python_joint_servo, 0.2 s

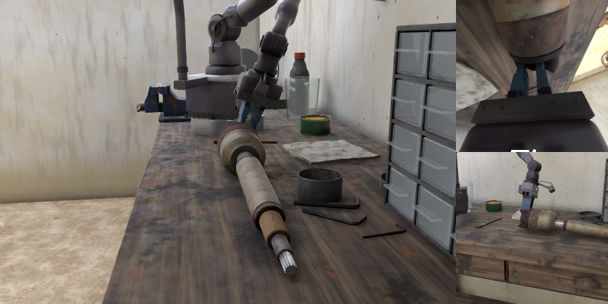R joints 15 61 -49 97 33 49 -16, 223 -352 977, -32 -10 -94, -79 -53 32, 17. Camera 626 -1290 1169, -42 87 -25, 90 43 -2
arm.servo_j([0.264, 1.066, -0.861, 1.689, 0.574, 0.850, -0.280])
arm.gripper.move(0.017)

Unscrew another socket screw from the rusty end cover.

arm.servo_j([0.443, 0.959, -0.738, 1.713, 0.710, 0.858, -0.481])
